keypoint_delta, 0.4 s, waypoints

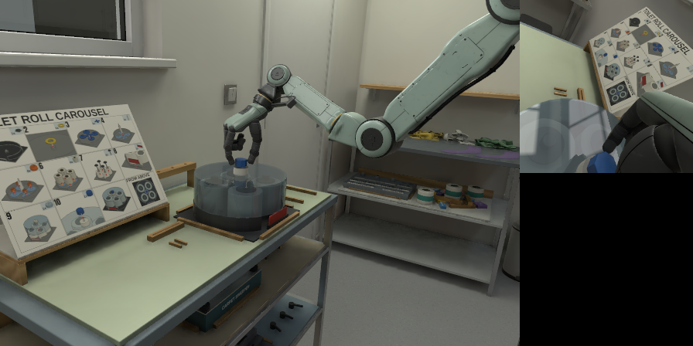R -41 283 1138, 0 100 1, -92 0 -40, 24, tips 20 26 149, 20 86 150, 8 52 90, -13 48 80. Base. Camera 1342, 1 27 96, 100 -5 0

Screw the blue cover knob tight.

R499499501485501522517500474t500500500i500500500m500501500r500500500 B500500500
